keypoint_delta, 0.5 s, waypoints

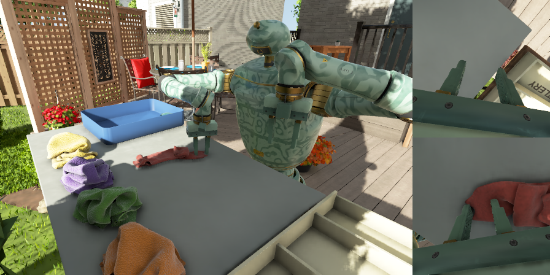R -16 416 839, -2 100 0, -97 -2 -26, 32. L 208 260 591, 0 100 0, 86 0 -51, 50. Base. Camera 1232, 0 39 92, 100 -1 0

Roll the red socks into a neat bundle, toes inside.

R500505501 L500500500 B500500500
